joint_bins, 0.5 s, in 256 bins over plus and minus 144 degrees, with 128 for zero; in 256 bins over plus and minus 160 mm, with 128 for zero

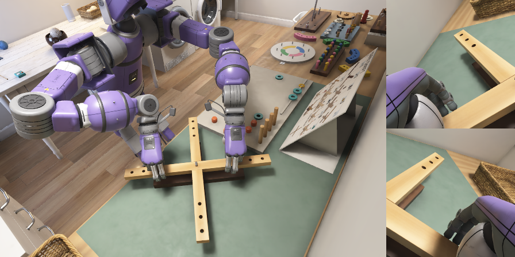R joints 133 59 -121 132 51 -92 127, 442 -267 84, 0 1 -100, 65 -76 -1, 41, tips 16 19 124, 24 76 125, 7 75 125, -10 42 58. L joints 114 6 -95 61 90 -46 6, 614 -119 84, -8 -6 -99, -65 76 1, 41, tips 15 -19 125, 23 -75 125, 6 -75 125, -11 -42 58. Torso joints 388. Base. Camera 876 -542 736, -49 52 -70, 79 61 -10

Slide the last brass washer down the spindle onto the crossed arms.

130 128 130 129 131 127 127 119 128 128 128 128 127 128 128 128 128 128 127 132 130 129 129 129 128 126 129 119 128 127 128 128 128 128 128 129 128 128 129 132 128 128 128 128
